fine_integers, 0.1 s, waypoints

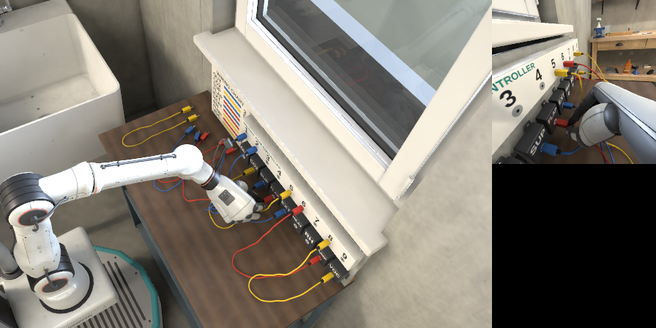R 687 -168 67, 64 -3 -77, -5 -100 0, 0, tips 20 53 177, 23 76 179, 9 62 98, -14 57 88, -30 57 79. Base. Camera 227 -631 1248, 35 43 -83, 83 -56 7
68704,-16825,6672,29405,-752,10555,0,1986,5308,17672,2302,7635,17903,902,6179,9814,-1420,5734,8766,-2985,5670,7877,0,0,0

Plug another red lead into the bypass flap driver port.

69533,-16605,6905,29413,-733,10498,0,2183,6037,17493,2464,6659,17597,898,6171,9671,-1426,5825,8505,-2949,5721,7717,15,-7,5
